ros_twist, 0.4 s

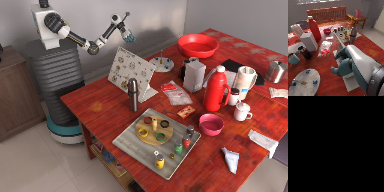R 550 -385 319, 58 -25 -78, -40 -92 0, 18, tips 15 24 124, 15 70 126, 7 43 74, -10 40 66, -22 39 60. Base. Camera -251 -1843 1124, 40 66 -64, 85 -52 0

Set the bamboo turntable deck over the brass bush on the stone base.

twist: {linear: {x: 0.000, y: 0.000, z: 0.000}, angular: {x: 0.00, y: 0.00, z: 0.00}}
gripper: {position: 0.018}
thumb: {thumb_x: 0.000, thumb_y: 0.000, thumb_z: 0.000}
index: {index_x: 0.000, index_y: 0.000, index_z: 0.000}
middle: {middle_x: 0.000, middle_y: 0.000, middle_z: 0.000}
ring: {ring_x: 0.000, ring_y: 0.000, ring_z: 0.000}
little: {little_x: 0.000, little_y: 0.000, little_z: 0.000}
cmd_vel: {linear: {x: -0.246, y: -0.113}, angular: {z: -0.007}}
